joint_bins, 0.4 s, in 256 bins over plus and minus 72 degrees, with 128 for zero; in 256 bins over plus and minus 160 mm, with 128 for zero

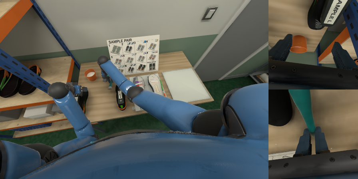R joints -32 47 53 0 -100 32, 597 104 30, 0 0 -100, 1 100 0, 15. L joints 13 5 139 0 -112 -14, 472 309 144, 51 12 -85, -3 99 13, 94. Torso joints 643. Base. Head -10 60. Camera 96 -12 702, 49 -9 -87, -18 -98 0

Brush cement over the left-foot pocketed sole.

128 128 124 128 133 128 1 128 128 128 128 128 128 255 128 128 128 128 128 128
